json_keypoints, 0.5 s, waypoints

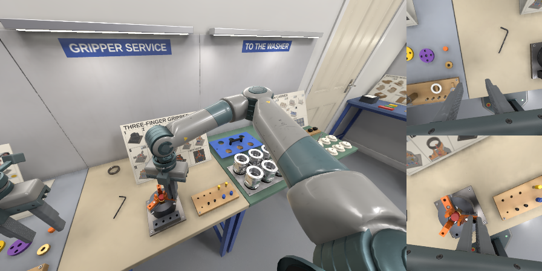R 456 -53 107, 0 0 -100, -53 -85 0, 8. L 460 295 161, 0 0 -100, 0 -100 0, 54. Base. Camera 136 -35 588, 75 -34 -57, -41 -91 0
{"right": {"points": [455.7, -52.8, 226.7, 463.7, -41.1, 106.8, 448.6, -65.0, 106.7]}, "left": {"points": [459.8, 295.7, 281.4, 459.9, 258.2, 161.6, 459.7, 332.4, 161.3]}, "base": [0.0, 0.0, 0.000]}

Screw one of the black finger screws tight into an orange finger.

{"right": {"points": [455.6, -52.9, 226.6, 466.1, -55.4, 106.7, 446.4, -50.9, 106.6]}, "left": {"points": [459.3, 295.7, 281.0, 459.3, 258.2, 161.2, 459.6, 332.4, 160.9]}, "base": [0.0, 0.5, 0.000]}
